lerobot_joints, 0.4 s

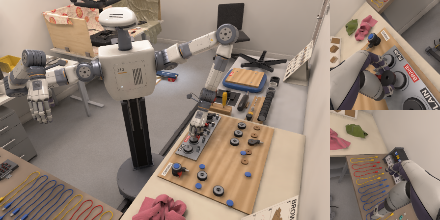R joints 24 86 19 130 91 -97 39, 380 -365 416, 0 0 -100, 100 0 0, 96, tips 15 -12 123, 21 106 124, 4 106 125, -13 107 122, -28 104 102. L joints -41 130 -18 134 -64 -18 146, 334 294 86, 0 0 -100, -68 74 0, 32, tips 16 -23 124, 24 -70 125, 7 -69 125, -10 -42 56, -22 -42 51. Torso joints 729. Base. Camera 1268 -71 959, -80 17 -58, 25 97 -5
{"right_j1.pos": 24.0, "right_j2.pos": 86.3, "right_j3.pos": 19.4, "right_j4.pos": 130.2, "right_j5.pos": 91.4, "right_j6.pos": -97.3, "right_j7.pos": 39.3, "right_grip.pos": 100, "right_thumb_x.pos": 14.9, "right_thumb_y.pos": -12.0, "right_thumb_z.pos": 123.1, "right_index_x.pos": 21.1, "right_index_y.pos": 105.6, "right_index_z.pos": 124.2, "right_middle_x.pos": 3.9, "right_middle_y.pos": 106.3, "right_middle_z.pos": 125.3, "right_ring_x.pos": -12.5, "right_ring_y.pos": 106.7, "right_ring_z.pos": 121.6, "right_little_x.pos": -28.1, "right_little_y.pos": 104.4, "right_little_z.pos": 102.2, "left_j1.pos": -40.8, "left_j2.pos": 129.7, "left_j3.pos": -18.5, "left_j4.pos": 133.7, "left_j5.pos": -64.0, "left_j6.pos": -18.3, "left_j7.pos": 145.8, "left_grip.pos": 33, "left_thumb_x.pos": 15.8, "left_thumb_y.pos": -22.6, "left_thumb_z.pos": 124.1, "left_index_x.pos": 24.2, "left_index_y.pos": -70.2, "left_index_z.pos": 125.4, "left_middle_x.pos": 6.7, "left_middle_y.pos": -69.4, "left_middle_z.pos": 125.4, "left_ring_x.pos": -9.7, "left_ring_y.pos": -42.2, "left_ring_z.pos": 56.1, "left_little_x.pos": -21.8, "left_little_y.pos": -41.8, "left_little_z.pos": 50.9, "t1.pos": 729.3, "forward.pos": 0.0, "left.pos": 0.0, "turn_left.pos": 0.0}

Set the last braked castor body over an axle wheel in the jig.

{"right_j1.pos": 24.1, "right_j2.pos": 86.3, "right_j3.pos": 19.5, "right_j4.pos": 130.2, "right_j5.pos": 91.5, "right_j6.pos": -97.4, "right_j7.pos": 39.3, "right_grip.pos": 100, "right_thumb_x.pos": 14.9, "right_thumb_y.pos": -12.0, "right_thumb_z.pos": 123.1, "right_index_x.pos": 21.1, "right_index_y.pos": 105.6, "right_index_z.pos": 124.3, "right_middle_x.pos": 3.9, "right_middle_y.pos": 106.3, "right_middle_z.pos": 125.3, "right_ring_x.pos": -12.6, "right_ring_y.pos": 106.7, "right_ring_z.pos": 121.6, "right_little_x.pos": -28.1, "right_little_y.pos": 104.3, "right_little_z.pos": 102.2, "left_j1.pos": -41.5, "left_j2.pos": 130.4, "left_j3.pos": -18.2, "left_j4.pos": 134.7, "left_j5.pos": -61.7, "left_j6.pos": -19.4, "left_j7.pos": 144.2, "left_grip.pos": 18, "left_thumb_x.pos": 17.0, "left_thumb_y.pos": -41.4, "left_thumb_z.pos": 119.5, "left_index_x.pos": 22.8, "left_index_y.pos": -59.9, "left_index_z.pos": 123.2, "left_middle_x.pos": 6.3, "left_middle_y.pos": -59.3, "left_middle_z.pos": 122.1, "left_ring_x.pos": -10.6, "left_ring_y.pos": -42.0, "left_ring_z.pos": 55.9, "left_little_x.pos": -21.5, "left_little_y.pos": -41.9, "left_little_z.pos": 50.7, "t1.pos": 728.9, "forward.pos": 0.0, "left.pos": 0.0, "turn_left.pos": 0.0}
